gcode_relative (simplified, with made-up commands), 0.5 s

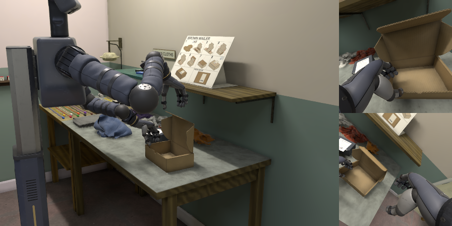R 469 -198 338, -1 -1 -100, 96 26 -1, 65, tips 15 7 124, 21 87 125, 4 87 125, -12 87 122, -27 89 109. L 475 41 102, 26 -32 -91, -90 -42 -12, 41, tips 15 -19 124, 21 -75 126, 4 -75 125, -12 -75 121, -27 -77 109. Base. Camera -126 -1492 651, 40 89 -24, 91 -41 0

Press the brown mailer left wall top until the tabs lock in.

T2 G91 G1 X32.0 Y40.9 Z5.3 A-0.7 B-8.1 C25.4 S41.6
